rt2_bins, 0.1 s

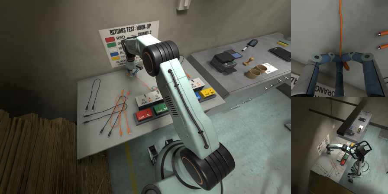R 627 107 918, 1 1 -100, -15 99 0, 0, tips 0 -3 132, 10 7 132, -8 4 132. Base. Camera 39 189 1503, 51 -17 -85, -31 -95 0

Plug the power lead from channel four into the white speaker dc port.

0 127 127 138 133 128 119 255 128 128 128 128 128 128 128 128 128 128 128 128
